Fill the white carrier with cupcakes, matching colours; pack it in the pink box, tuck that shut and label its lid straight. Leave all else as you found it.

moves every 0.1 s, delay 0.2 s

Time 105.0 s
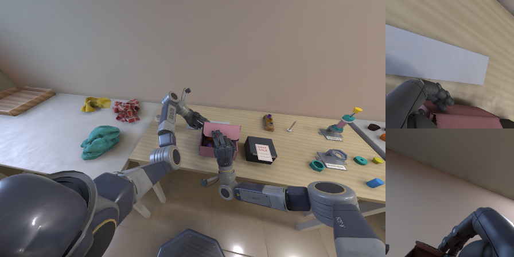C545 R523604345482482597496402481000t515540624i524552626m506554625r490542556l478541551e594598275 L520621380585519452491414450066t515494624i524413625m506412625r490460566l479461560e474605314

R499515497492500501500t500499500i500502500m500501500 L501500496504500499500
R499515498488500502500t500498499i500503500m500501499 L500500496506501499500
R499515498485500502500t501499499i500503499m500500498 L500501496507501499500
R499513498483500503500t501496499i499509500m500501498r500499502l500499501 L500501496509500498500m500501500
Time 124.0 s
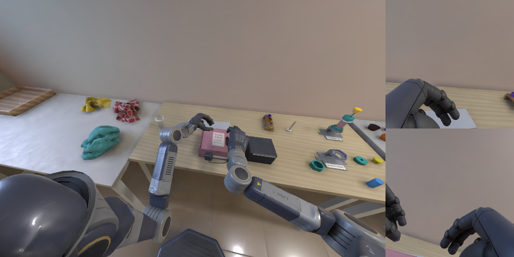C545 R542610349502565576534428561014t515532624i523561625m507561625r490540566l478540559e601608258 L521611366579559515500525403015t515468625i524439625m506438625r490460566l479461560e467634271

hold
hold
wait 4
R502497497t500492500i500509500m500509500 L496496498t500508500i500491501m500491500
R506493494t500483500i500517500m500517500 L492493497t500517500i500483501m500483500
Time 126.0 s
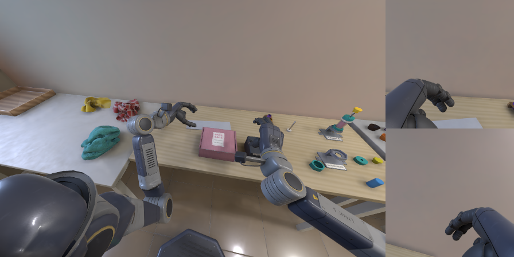C545 R559591336502565576534428561064t515507624i524586625m507586626r490540566l478540559e615599243 L500592360579559515500525403064t515493625i523414626m506414626r490460566l479461560e468631281

hold
hold
hold
hold
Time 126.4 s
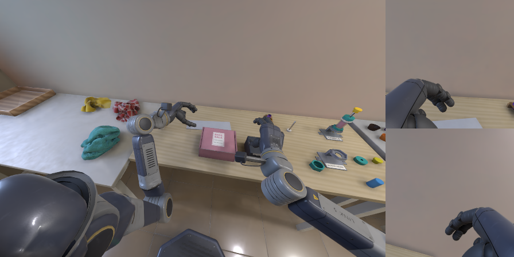C545 R559591336502565576534428561064t515507624i524586625m507586626r490540566l478540559e615599243 L500592360579559515500525403064t515493625i523414626m506414626r490460566l479461560e468631281

hold
hold
hold
hold
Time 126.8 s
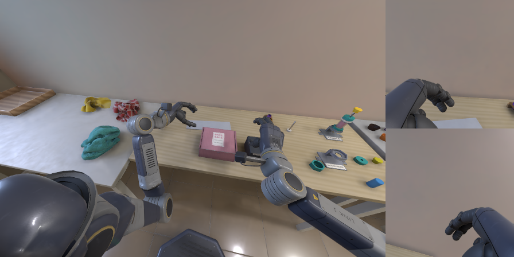C545 R559591336502565576534428561064t515507624i524586625m507586626r490540566l478540559e615599243 L500592360579559515500525403064t515493625i523414626m506414626r490460566l479461560e468631281

done
